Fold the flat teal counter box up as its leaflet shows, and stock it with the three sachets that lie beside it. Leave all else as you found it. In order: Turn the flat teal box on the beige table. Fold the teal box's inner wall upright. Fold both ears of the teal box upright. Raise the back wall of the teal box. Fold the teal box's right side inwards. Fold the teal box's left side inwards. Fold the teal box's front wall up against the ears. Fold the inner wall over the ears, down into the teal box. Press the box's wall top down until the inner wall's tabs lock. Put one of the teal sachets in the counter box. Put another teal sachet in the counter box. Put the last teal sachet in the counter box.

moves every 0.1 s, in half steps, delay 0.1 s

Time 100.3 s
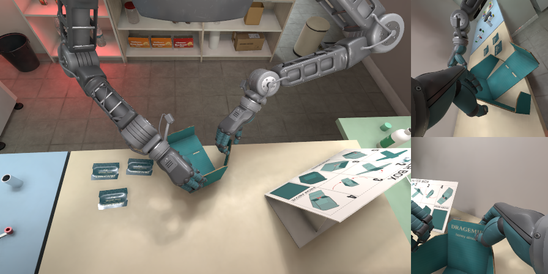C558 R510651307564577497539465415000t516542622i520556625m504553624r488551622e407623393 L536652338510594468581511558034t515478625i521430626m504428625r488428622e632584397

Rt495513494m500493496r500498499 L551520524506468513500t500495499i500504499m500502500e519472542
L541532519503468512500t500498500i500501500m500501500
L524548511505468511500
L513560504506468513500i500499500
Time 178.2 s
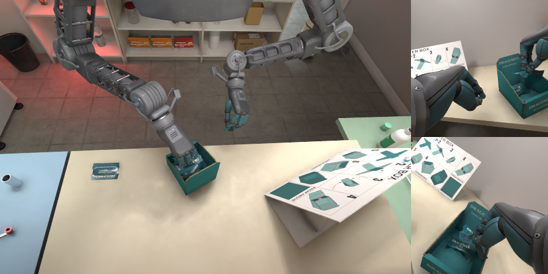C558 R502656326516598493559484421001t516533625i522549625m504549626r487547622e407623400 L532657356474586457453528584000t511457621i521451625m503448626r487449621e618604424

R500580502
R498568500
R498554502
R498544500
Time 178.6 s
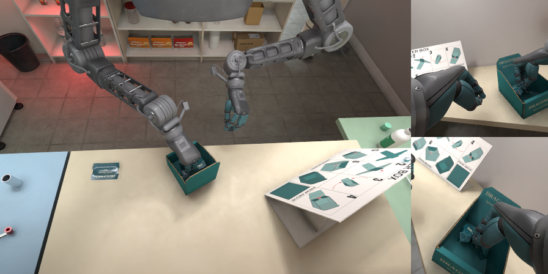C558 R503672326514599497560489421000t516533625i522549625m504548626r487547622e409624401 L532657356474586457453528584000t511457621i521451625m503448626r487449621e618604424

R498526500
R500510498
hold
hold
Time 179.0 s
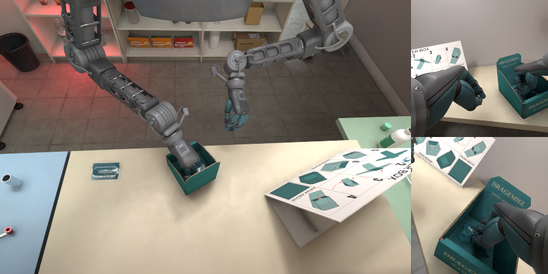C558 R503676326514599497560489421000t517533625i522549625m504548626r487547622e409624401 L532657356474586457453528584000t511457621i521451625m503448626r487449621e618604424

hold
hold
hold
hold
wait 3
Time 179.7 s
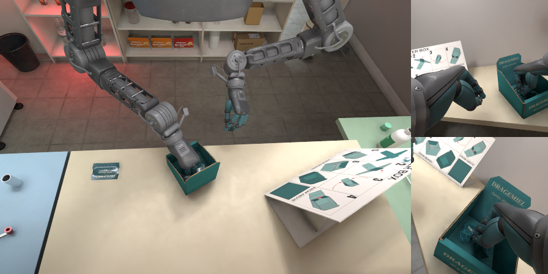C558 R503675326514599497560489421000t516534625i522549625m504548626r487547622e409624401 L532657356474586457453528584000t511457621i521451625m503448626r487449621e618604424

hold
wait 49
Rt500512496i499496498m500500498r500504501
Rt499495499i500514502m499516501r499518502
Rt499478500i500529502m500533501r499535501
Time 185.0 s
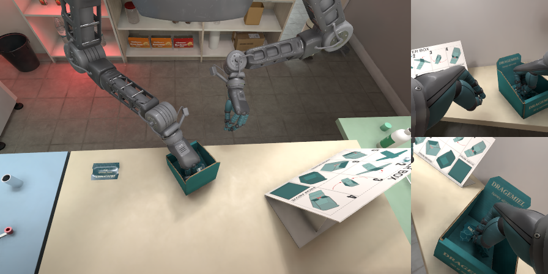C558 R503675326514599497560489421004t516533625i521550626m504553626r487554623e409624401 L532657356474586457453528584000t511457621i521451625m503448626r487449621e618604424

Rt499474499i500535500m500533499r499532499
Rt500479499i499526497r501519498
Rt500490499r501508498
Rt500497500i500504499
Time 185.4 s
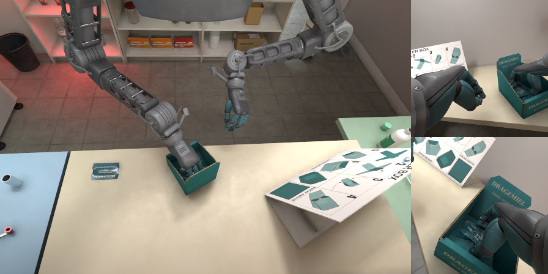C558 R503676326514599497560489421063t515507624i521586625m504586625r487585622e409624401 L532657356474586457453528584000t511457621i521451625m503448626r487449621e618604424

hold
hold
hold
hold
hold
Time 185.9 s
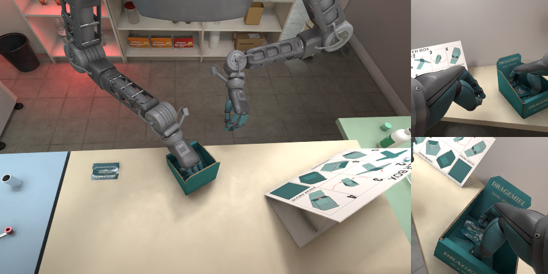C558 R503676326514599497560489421064t515507624i521586625m504586625r487587621e409624401 L532657356474586457453528584000t511457621i521451625m503448626r487449621e618604424

hold
R500496500
R500494500
R500490500
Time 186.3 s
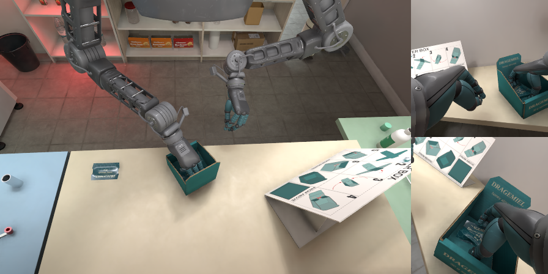C558 R503675326514599497560489421064t515507624i521586625m504586625r487587621e409624401 L532657356474586457453528584000t511457621i521451625m503448626r487449621e618604424

R502482498
R503472496498500498500
R505462491494500497500
R505456491493500495500
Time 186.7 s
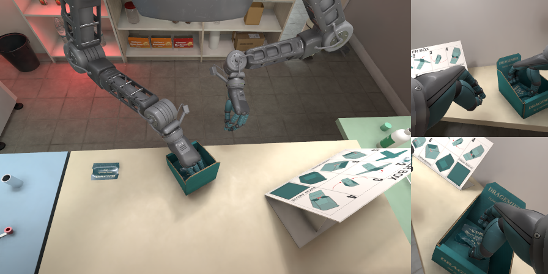C558 R504670325515599495560487421064t515507624i521586625m504586625r487587621e409624401 L532657356474586457453528584000t511457621i521451625m503448626r487449621e618604424

R503448496491502493500
R500442502491502493500
R482438502491500491500
R455440496491500491500e442476503
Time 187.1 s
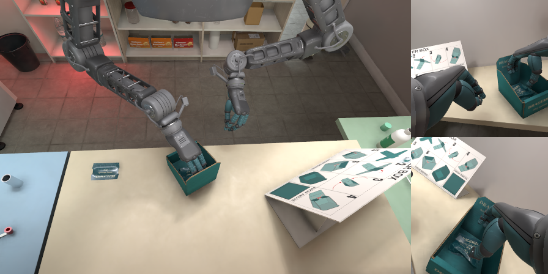C558 R502656325521597488558477422064t515507624i521586625m504586625r487587621e406623403 L532657356474586457453528584000t511457621i521451625m503448626r487449621e618604424

R429454483493502491500
R414474473495502491500
R409488465497500490500
R406490462497500490500
